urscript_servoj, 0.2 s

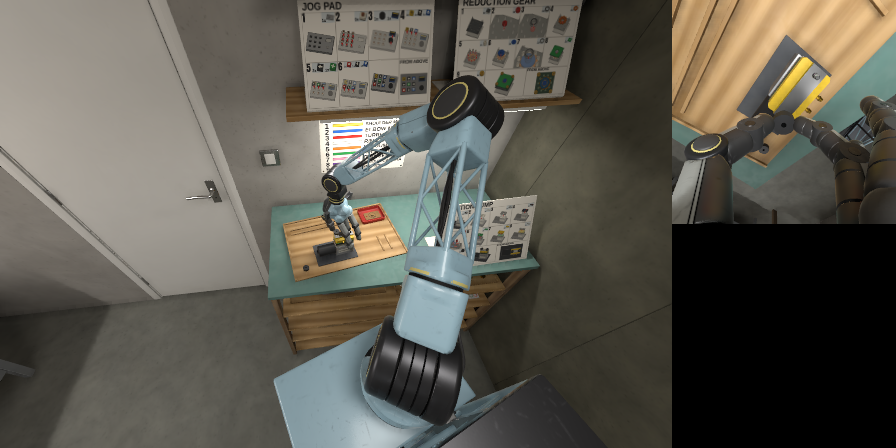R joints 48 58 45 109 -62 43 -170, 664 -153 1048, -1 0 -100, -91 -42 1, 21, tips 0 -23 176, 30 94 176, 0 21 178, -30 94 176. Torso joints 768. Camera 10 169 1917, 59 -29 -75, -44 -90 0
servoj([0.8426, 1.0051, 0.7902, 1.9000, -1.0861, 0.7507, -2.9736])
rq_move(220)
set_thumb([0.000, -0.023, 0.176])
set_index([0.030, 0.094, 0.176])
set_middle([0.000, 0.021, 0.178])
set_ring([-0.030, 0.094, 0.176])
set_torso([0.768])

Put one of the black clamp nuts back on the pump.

servoj([0.8413, 1.0078, 0.7854, 1.9006, -1.0910, 0.7461, -2.9703])
rq_move(245)
set_thumb([0.000, -0.014, 0.172])
set_index([0.030, 0.095, 0.176])
set_middle([0.000, 0.006, 0.172])
